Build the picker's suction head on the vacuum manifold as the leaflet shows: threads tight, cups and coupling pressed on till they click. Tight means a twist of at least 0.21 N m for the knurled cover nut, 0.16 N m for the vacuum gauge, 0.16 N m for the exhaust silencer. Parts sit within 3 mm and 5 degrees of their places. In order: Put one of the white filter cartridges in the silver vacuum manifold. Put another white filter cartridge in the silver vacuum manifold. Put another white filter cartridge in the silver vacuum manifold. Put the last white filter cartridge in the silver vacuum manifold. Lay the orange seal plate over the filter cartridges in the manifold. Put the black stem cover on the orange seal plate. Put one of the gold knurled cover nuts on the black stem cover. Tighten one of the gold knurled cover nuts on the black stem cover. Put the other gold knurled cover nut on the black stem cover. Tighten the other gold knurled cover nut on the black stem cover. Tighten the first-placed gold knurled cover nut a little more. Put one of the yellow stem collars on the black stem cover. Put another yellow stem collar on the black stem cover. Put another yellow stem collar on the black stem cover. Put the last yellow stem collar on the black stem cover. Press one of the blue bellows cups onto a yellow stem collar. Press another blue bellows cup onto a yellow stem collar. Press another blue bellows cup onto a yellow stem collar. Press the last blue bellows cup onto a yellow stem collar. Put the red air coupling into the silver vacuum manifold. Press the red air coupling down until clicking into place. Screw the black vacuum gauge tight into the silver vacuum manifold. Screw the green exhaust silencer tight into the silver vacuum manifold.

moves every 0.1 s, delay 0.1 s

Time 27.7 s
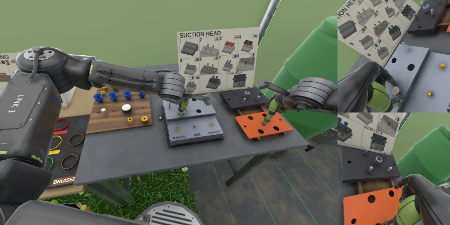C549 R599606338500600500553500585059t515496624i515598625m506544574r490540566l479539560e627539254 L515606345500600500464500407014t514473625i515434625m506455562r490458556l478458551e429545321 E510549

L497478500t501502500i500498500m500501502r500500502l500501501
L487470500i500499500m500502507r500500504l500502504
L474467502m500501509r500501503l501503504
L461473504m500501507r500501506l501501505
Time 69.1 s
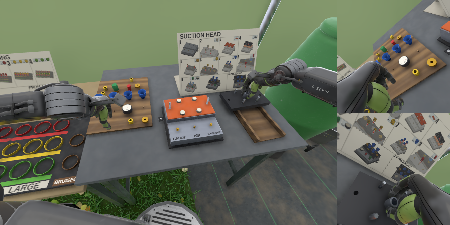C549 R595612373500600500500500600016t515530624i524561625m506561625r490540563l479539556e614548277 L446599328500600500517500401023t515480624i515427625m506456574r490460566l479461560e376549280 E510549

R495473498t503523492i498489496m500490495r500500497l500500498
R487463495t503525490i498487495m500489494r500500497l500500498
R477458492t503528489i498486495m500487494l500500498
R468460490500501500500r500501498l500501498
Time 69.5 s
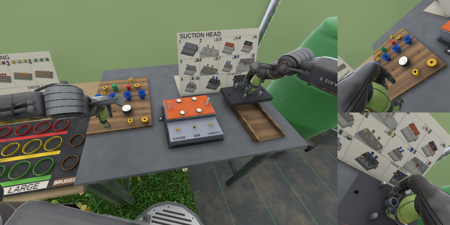C549 R591601372500600500500500600015t515531624i524561625m506561625r490540559l479540553e615544275 L446599327500600500517500401023t515480624i515427625m506456574r490460566l479461560e376549279 E510549

R461467488t503527490r500501498
R457474487
R455478487500501500500
R454481486r499501499l500501499e486483509
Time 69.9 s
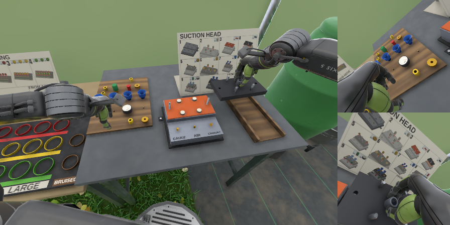C549 R574589368500600501501499600015t515531624i524561625m507561625r490541557l479541552e613536276 L446599328500600500517500401023t515480624i515427625m506456574r490460566l479461560e376549279 E510549

R453485485500501500500e484485511
R452488485e481486513
R452490486r500502499
R452494486499501500500
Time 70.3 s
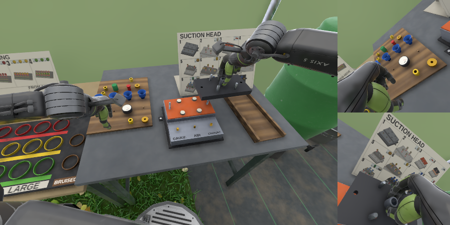C549 R553583362500600501503499600015t515531624i524561625m507561625r490542556l478542551e607529280 L446599328500600500517500401023t515480624i515427625m506456574r490460566l479461560e376549280 E510549

R452497485
R453500486
R458504487
R467508489
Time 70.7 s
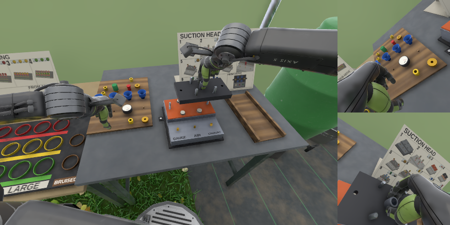C549 R532584357500600500504500600015t515531624i524561625m507561625r490543556l478542551e596526287 L446599328500600500517500401023t515480624i515427625m506456574r490460566l479461560e377549280 E510549

R479510493500501501500
R490512496
R497509497
hold
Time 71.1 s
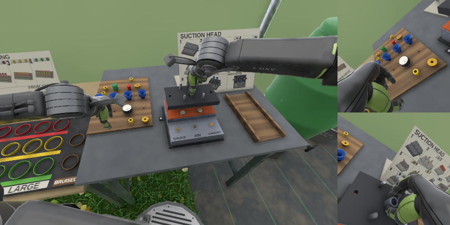C549 R524589354499600500505500600015t515531624i524561625m507561625r490543556l478542551e590527291 L447599328500600500517500401023t515480624i515427625m506456574r490460566l479461560e377549280 E510549

hold
R501497499
hold
hold
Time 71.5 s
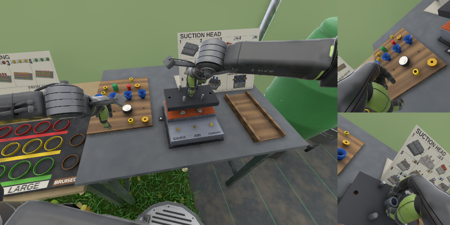C549 R523590354499600500505500600015t515531624i524561625m507561625r490543556l478542551e589528292 L446599328500600500517500401023t515480624i515427625m506456574r490460566l479461560e377549280 E510549

hold
R502497499
hold
hold
hold
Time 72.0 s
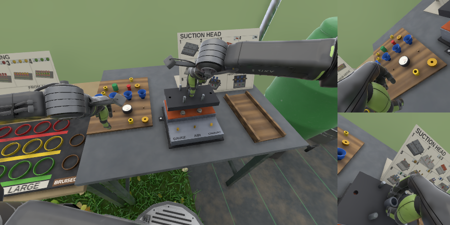C549 R524590354499600500505500600015t515531624i524561625m507561625r490543556l478542551e590528292 L446599328500600500517500401023t515480624i515427625m506456574r490460566l479461560e377549280 E510549

R501499499500499500500
R501500499
hold
R501498499
hold
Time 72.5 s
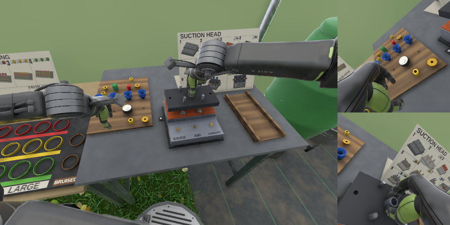C549 R524591354499600500504500600015t515531624i524561625m507561625r490543556l478542551e590528292 L446599328500600500517500401023t515480624i515427625m506456574r490460566l479461560e377549280 E510549

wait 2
R501499498
R501502499
R501503499
R500503499
